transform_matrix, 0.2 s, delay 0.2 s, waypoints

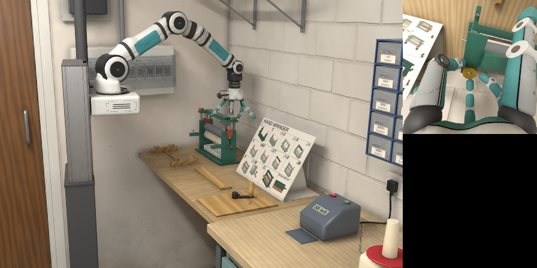R 680 201 1091, 1 1 -100, 53 85 1, 40, tips 0 -27 146, 108 -35 134, 16 23 146, -16 23 146, -111 -36 131. Base. Camera -76 -2045 1598, 24 94 -25, 97 -25 1
matrix: -0.847 0.531 0.010 0.680 0.531 0.847 0.006 0.201 -0.005 0.010 -1.000 1.091; gripper: 0.040; thumb: 0.000 -0.027 0.146; index: 0.108 -0.035 0.134; middle: 0.016 0.023 0.146; ring: -0.016 0.023 0.146; little: -0.111 -0.036 0.131
base: 0.000 0.000 0.000

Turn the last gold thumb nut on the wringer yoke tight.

matrix: -0.966 0.260 0.005 0.680 0.260 0.966 -0.001 0.200 -0.005 0.001 -1.000 1.089; thumb: 0.000 -0.028 0.147; index: 0.112 -0.037 0.130; middle: 0.017 0.023 0.146; ring: -0.017 0.024 0.146; little: -0.113 -0.036 0.129
